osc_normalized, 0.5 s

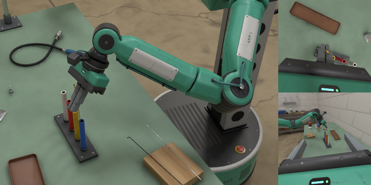R 606 -114 1176, 13 99 -7, 98 -12 15, 110. L 697 441 997, 52 19 -83, 30 -95 -2, 1. Camera 859 1333 1857, -27 -69 -67, -94 34 2

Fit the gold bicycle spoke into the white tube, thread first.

[0.000, 0.000, 0.000, 0.000, 0.000, 0.000, -1.00, -0.024, 0.004, 0.221, -0.009, -0.043, 0.000, 1.00]
